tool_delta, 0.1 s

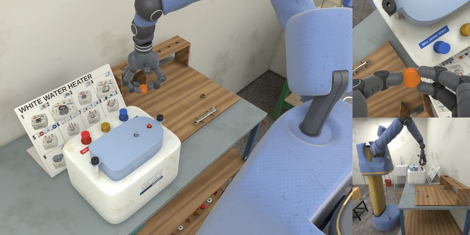R -71 816 980, 0 100 1, -99 0 -16, 23, tips 0 -24 158, 15 20 160, -15 22 160. Base. Camera 1113, 5 70 71, 100 -7 0

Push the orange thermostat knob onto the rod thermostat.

R542510468500500496485t500511495i500489495m500490495 B500500500
